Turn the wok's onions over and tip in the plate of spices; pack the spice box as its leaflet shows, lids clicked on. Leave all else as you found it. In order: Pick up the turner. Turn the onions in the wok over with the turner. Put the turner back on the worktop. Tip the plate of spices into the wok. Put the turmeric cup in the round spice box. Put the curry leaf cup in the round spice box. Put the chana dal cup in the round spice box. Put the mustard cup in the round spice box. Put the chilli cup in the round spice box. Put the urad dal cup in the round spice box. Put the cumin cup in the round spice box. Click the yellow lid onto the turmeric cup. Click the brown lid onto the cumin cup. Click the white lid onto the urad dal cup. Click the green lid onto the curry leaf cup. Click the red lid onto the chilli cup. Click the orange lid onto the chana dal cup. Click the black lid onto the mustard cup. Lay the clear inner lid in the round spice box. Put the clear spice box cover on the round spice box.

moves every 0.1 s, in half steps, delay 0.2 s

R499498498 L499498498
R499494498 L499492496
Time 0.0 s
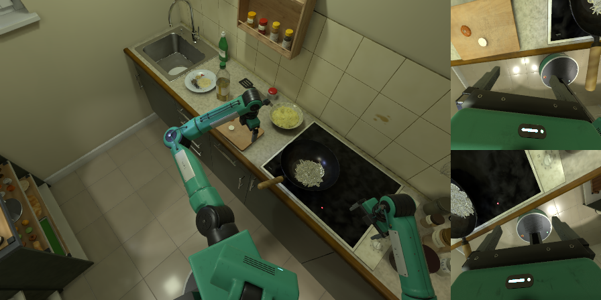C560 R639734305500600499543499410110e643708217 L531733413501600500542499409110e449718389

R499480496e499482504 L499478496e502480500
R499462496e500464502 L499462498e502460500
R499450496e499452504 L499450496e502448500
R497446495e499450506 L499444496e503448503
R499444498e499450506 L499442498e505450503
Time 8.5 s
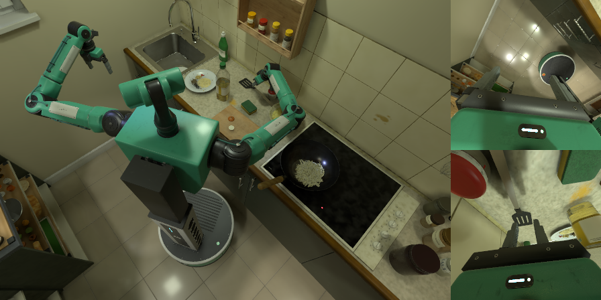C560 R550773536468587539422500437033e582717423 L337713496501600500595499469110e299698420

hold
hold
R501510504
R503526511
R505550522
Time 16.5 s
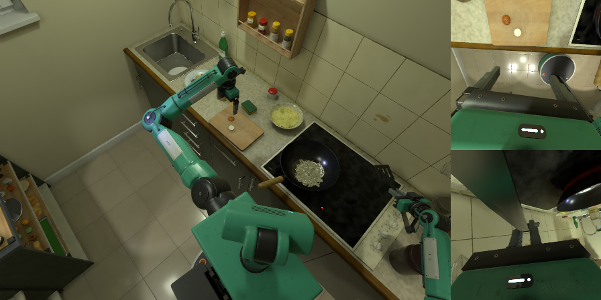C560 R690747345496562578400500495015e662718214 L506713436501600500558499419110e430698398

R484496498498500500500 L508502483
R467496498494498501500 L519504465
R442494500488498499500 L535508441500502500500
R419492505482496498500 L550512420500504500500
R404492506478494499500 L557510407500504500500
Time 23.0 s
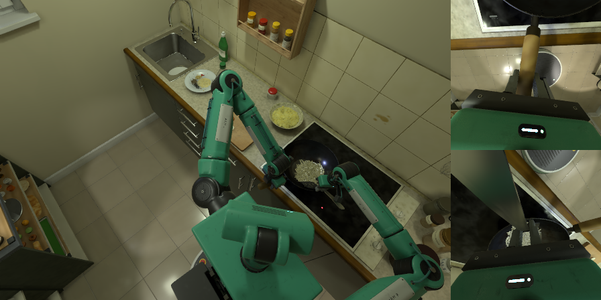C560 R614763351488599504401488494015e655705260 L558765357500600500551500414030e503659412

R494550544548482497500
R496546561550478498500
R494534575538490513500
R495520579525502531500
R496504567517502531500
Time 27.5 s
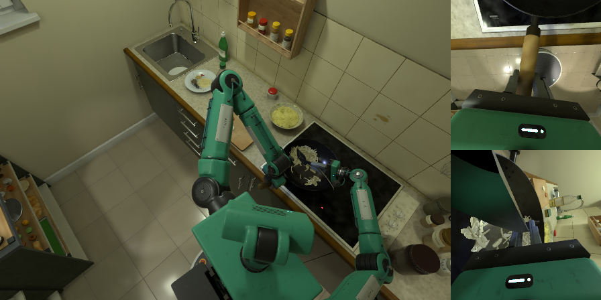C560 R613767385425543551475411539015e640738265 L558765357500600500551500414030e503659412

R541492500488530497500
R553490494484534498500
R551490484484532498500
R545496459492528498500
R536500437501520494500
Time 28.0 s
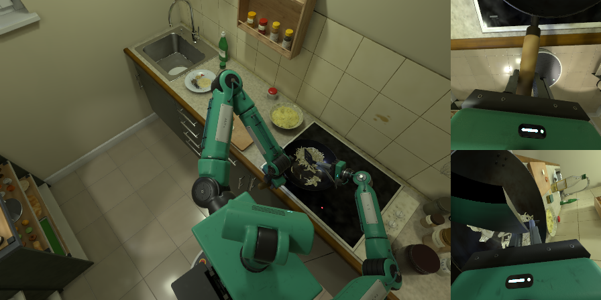C560 R620766386435548559482415549015e645736260 L558765357500600500551500414030e503659412

R520488433500498482500
R505468444494474464500
R488446456487450443500
R480442462482434430500
R492460463483426424500
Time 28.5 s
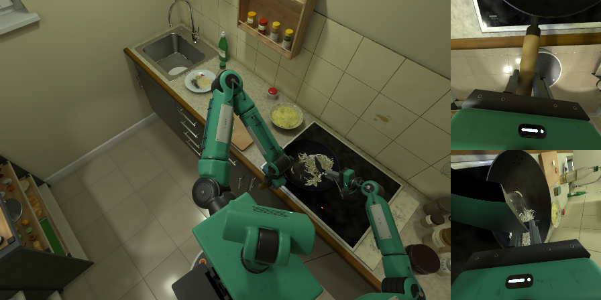C560 R628762371446561558467421552015e654729246 L558765356500600500551500414030e503659412

R509488461490424423500
R518506461494424424500
R520510462496424425500
R515510463496424425500
R512512466496430431500
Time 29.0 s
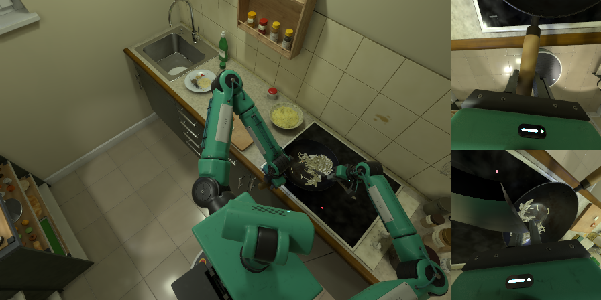C560 R629757363472593524407467517015e656705256 L558765357500600500550500414030e503659412

R507520479494448449500
R504528493495470470500
R504534509501486488500
R506538524511496498500
R504542542526502510500
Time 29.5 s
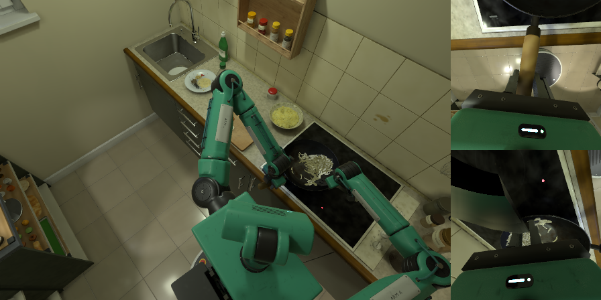C560 R632763357514598517409519464015e655694261 L558765357500600500550500414030e503659412

R496546552537504519500
R470540555535506525500
R448532555527508525500
R434524552521508526500
R436518544516508527500
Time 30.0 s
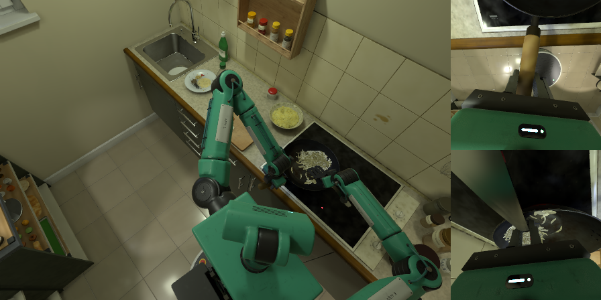C560 R629774370501592540406514470015e655707259 L558765357500600500551500414030e503659412

R443506532511508531500
R452490519508508535500
R468466507508504518500
R481446493505500505500e510476494
R486442482485506529500e504482501
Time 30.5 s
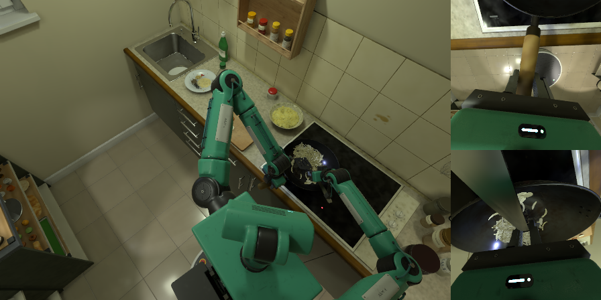C560 R614776379481584550403491478015e650719262 L558765357500600500551500414030e503659412

R486448474462514563500
R488456472449518582500
R490462473447518590500
R490472475450516587500
R489490477456516578500
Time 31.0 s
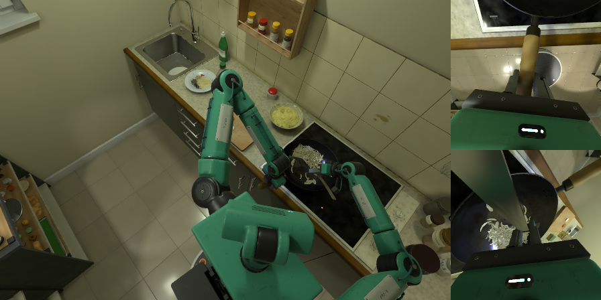C560 R611764375453581535412452493015e650719263 L558765357500600500551500414030e503659412

R478516489467516560500
R473536502479518542500
R484532523494520525500
R505518540503524511500
R516508543505528503500
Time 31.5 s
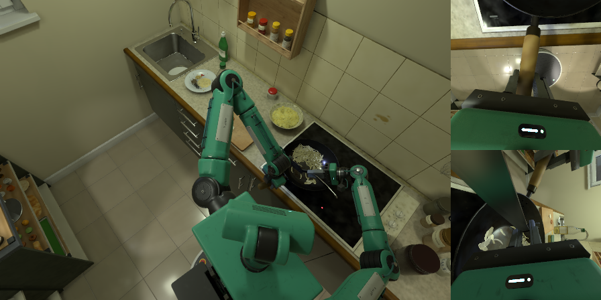C560 R606766373414546524462412530015e642732267 L558765357500600500551500414030e503659412

R523502541502532500500
R532498537499536498500
R538496530495536497500
R544492515488534497500
R551490500484534498500
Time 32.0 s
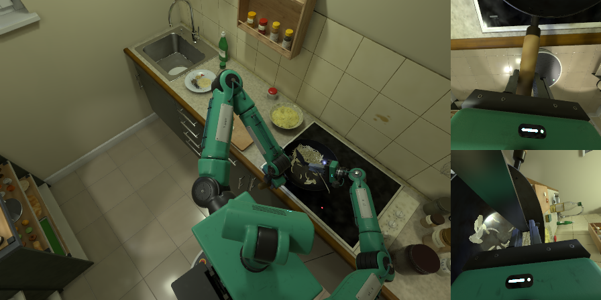C560 R611768385424543548473411538015e641736266 L558765357500600500551500414030e503659412

R554494480488530497500
R551498461495520495500
R537484449498500481500
R521466445494478464500
R504444448489456442500
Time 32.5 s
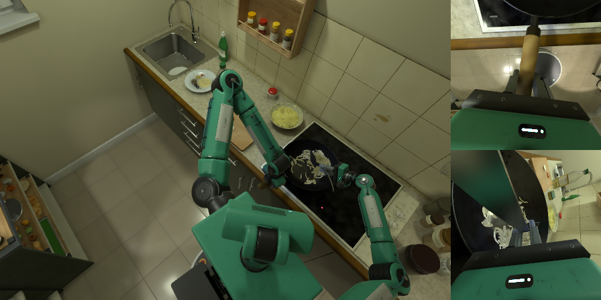C560 R624767381438551560481416551015e648733256 L558765357500600500551500414030e503659412

R495438452487444433500
R495456468490460454500
R497484487494484482500
hold
R499496496500498500500
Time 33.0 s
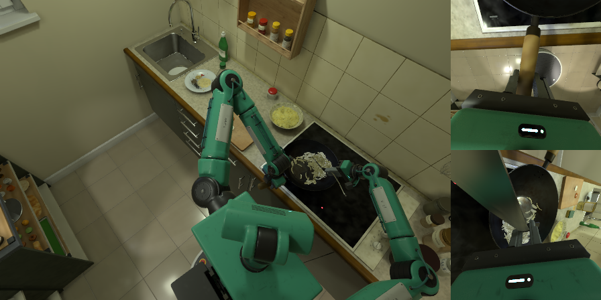C560 R626756371450579537433438541015e655711256 L558765357500600500551500414030e503659412

hold
hold
R499498498
hold
R499498498
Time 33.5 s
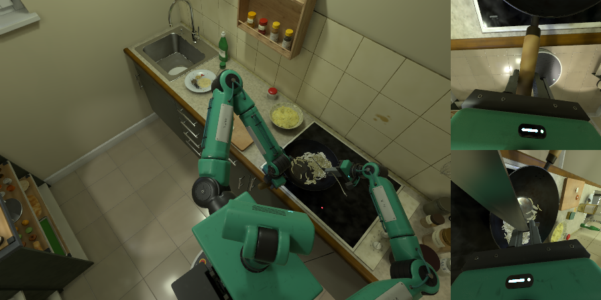C560 R626755370450579536432439541015e655711257 L558765357500600500551500414030e503659412

R497498497
hold
hold
R499496498
hold
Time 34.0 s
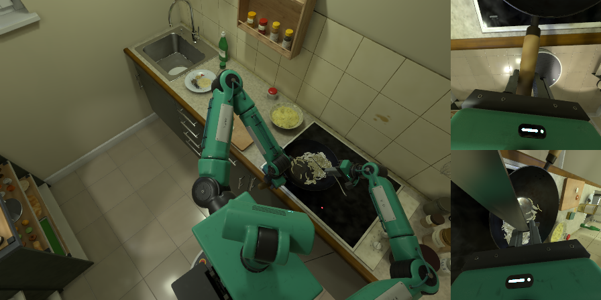C560 R626756371450579536432439541015e655711257 L558765357500600500551500414030e503659412

R501498496501496496500
R507500479499472471500
R515504463498446442500
R521506456497430425500
R521510456498428423500
